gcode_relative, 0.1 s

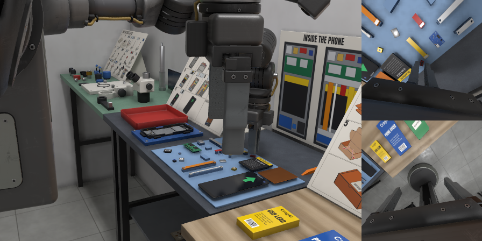R 318 -161 1061, 0 0 -100, -31 -95 0, 110. L 655 291 813, 0 0 -100, 77 64 0, 14. Base. Camera 135 -508 1188, 34 89 -30, 94 -35 1

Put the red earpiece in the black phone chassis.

T2 G91 G1 X0.0 Y0.1 Z-4.3
